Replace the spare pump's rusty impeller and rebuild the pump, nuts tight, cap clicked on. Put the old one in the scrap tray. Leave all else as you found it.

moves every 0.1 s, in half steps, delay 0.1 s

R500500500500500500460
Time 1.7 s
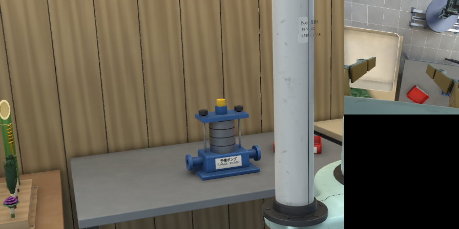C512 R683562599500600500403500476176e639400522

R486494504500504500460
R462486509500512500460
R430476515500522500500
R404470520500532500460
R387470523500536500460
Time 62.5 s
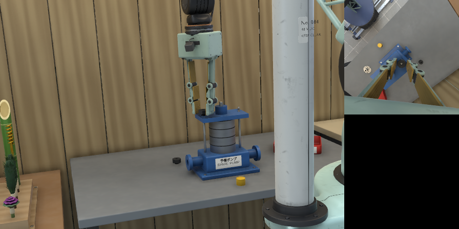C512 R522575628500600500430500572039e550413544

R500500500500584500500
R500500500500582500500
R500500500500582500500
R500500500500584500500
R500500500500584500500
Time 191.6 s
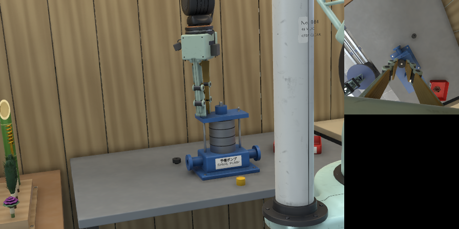C512 R523576628500600500542500591028e550413544

hold
hold
hold
R500494500
R500472500
R499450503500494500500
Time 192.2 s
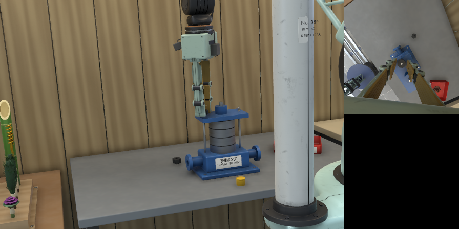C512 R523574628500600500542500591041e550412543

R492442510500474500500
R480454524500450500505
R465472543497432499500
R455484551497422499500
R450498558500416500500
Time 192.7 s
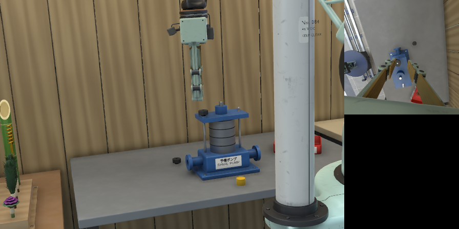C512 R516563636500600499497501600046e548413543

R449506557503416501500
R451520556503418501500
R456534553501418502500
R464548545501418502500
R467558537503418501500
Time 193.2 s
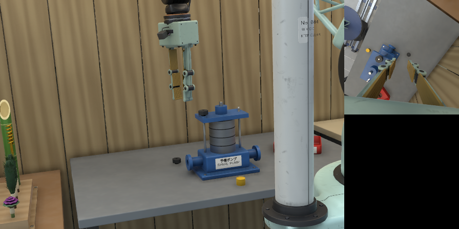C512 R506567649501600498435502576046e542425551

R471566529503420503500
R478568523503420503500
R487572519503420503500
R487574515503420501500
R491574509503420501500
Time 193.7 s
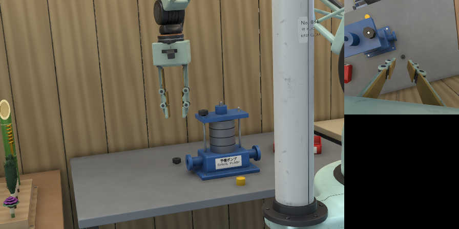C512 R500587656501600499400501504046e536442562

R493574508503420501500
R496574506503422501500
R496574506501422502500
R496572502501422502500
R499566503501428502500
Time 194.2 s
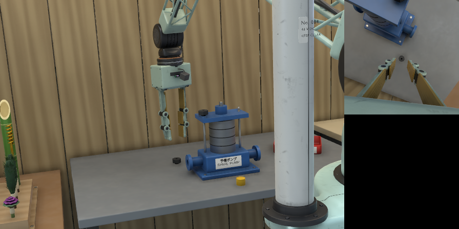C512 R498606657501600499422500437046e533454567

R500550500503454501500
R500530500503482501500
R499512498
R500504500
hold
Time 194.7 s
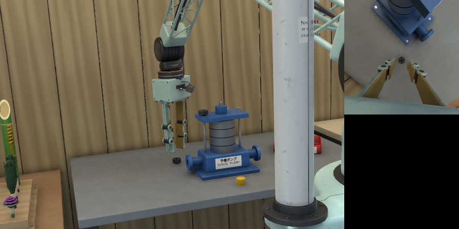C512 R498613657500600500438500422046e532458569

hold
R502518499
R502536499500502500500
R501550502
R501546502
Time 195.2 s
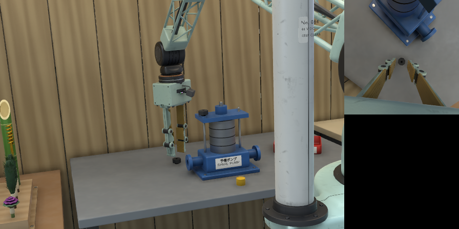C512 R498618657500600500437500423046e532460570

R500536500
R500524500
hold
R500500500
hold
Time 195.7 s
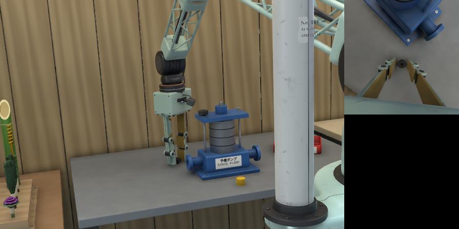C512 R499625657500600500437500423046e532466572

R500500500500500500473
hold
hold
hold
hold
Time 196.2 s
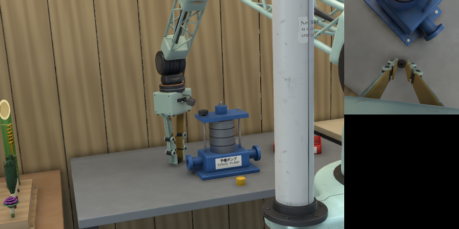C512 R499625657500600500437500423029e532466572

hold
hold
hold
R500478500
R500452500500496500500
R500416500500476500500
